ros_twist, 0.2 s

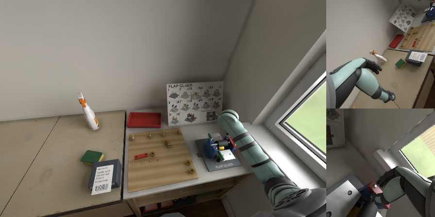R 359 -562 831, -3 -2 -100, -16 -99 2, 27, tips 13 19 104, 17 58 105, 4 59 106. L 358 379 1119, 0 0 -100, -87 50 0, 64, tips 13 -1 104, 17 -78 106, 3 -77 105. Base. Head -22 36. Camera 127 -33 1398, 69 -30 -66, -37 -93 4

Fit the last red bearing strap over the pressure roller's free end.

right_twist: {linear: {x: 0.007, y: 0.019, z: 0.117}, angular: {x: 0.00, y: 0.00, z: 0.07}}
right_gripper: {position: 0.027}
right_thumb: {thumb_x: 0.000, thumb_y: 0.000, thumb_z: 0.000}
right_index: {index_x: 0.000, index_y: 0.000, index_z: 0.000}
right_middle: {middle_x: 0.000, middle_y: 0.000, middle_z: 0.000}
left_twist: {linear: {x: 0.000, y: 0.000, z: 0.000}, angular: {x: 0.00, y: 0.00, z: 0.00}}
left_gripper: {position: 0.064}
left_thumb: {thumb_x: 0.000, thumb_y: 0.000, thumb_z: 0.000}
left_index: {index_x: 0.000, index_y: 0.000, index_z: 0.000}
left_middle: {middle_x: 0.000, middle_y: 0.000, middle_z: 0.000}
cmd_vel: {linear: {x: 0.000, y: 0.000}, angular: {z: 0.00}}
head: {pan: 0.00, tilt: 0.00}
